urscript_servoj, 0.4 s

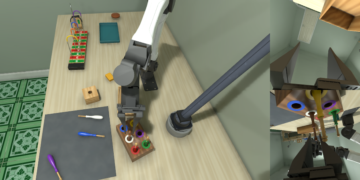R joints 58 -14 135 7 72 -13, 215 29 110, 14 81 -58, -99 17 0, 23. L joints -9 -48 164 -11 75 5, 352 298 126, 96 -11 -24, 8 99 -14, 75. Camera 270 249 634, -16 -58 -80, -98 19 6
servoj([1.0131, -0.2498, 2.3500, 0.1198, 1.2571, -0.2297]) # right
rq_move(177) # right
servoj([-0.1579, -0.8447, 2.8640, -0.1933, 1.3082, 0.0789]) # left
rq_move(0) # left

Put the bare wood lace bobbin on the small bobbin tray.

servoj([1.0172, -0.2400, 2.3599, 0.0999, 1.2599, -0.2274]) # right
rq_move(192) # right
